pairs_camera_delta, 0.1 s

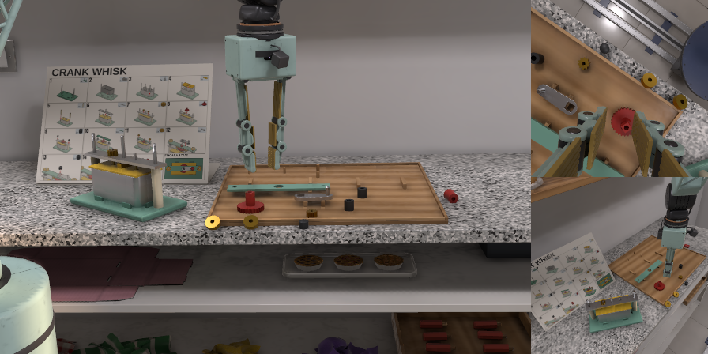R -7 -39 1501, 1 96 27, -92 12 -37, 37. Base. Camera 492, -3 -96 -27

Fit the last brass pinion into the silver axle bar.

position x=+46 y=+28 z=-10 rotation rx=+0.2 ry=+8.0 rz=+1.1 | base forward=+0 left=+0 turn_left=+0.0
